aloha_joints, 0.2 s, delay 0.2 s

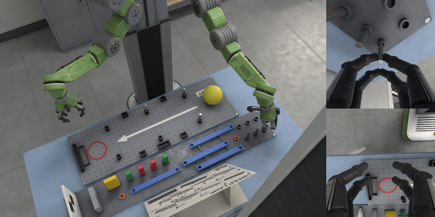R joints 62 -29 81 52 133 131 -20, 259 -533 140, 0 0 -100, 0 100 0, 49, tips 18 -32 147, 18 32 147, -18 32 147, -18 -32 147. L joints 4 33 19 35 141 85 109, 690 297 68, 24 25 -94, -71 70 0, 5, tips 18 10 146, 18 -11 146, -18 -5 145, -18 4 145. Torso joints 802. Base. Camera 1099 -386 1325, -49 18 -85, 42 91 -5
[0.069, 0.577, 0.327, 0.607, 2.467, 1.484, 1.909, 0.04, 0.018, 0.010, 0.146, 0.018, -0.011, 0.146, -0.018, -0.005, 0.145, -0.018, 0.004, 0.145, 1.085, -0.505, 1.413, 0.905, 2.313, 2.281, -0.343, 0.39, 0.018, -0.032, 0.147, 0.018, 0.032, 0.147, -0.018, 0.032, 0.147, -0.018, -0.032, 0.147, 0.802, 0.000, 0.000, 0.000]

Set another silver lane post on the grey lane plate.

[0.061, 0.483, 0.466, 0.693, 2.415, 1.646, 1.807, 0.00, 0.018, -0.014, 0.132, 0.018, 0.023, 0.124, -0.018, 0.028, 0.122, -0.018, -0.029, 0.122, 1.086, -0.506, 1.414, 0.905, 2.313, 2.281, -0.344, 0.39, 0.018, -0.033, 0.147, 0.018, 0.033, 0.147, -0.018, 0.033, 0.147, -0.018, -0.033, 0.147, 0.802, 0.000, 0.000, 0.000]
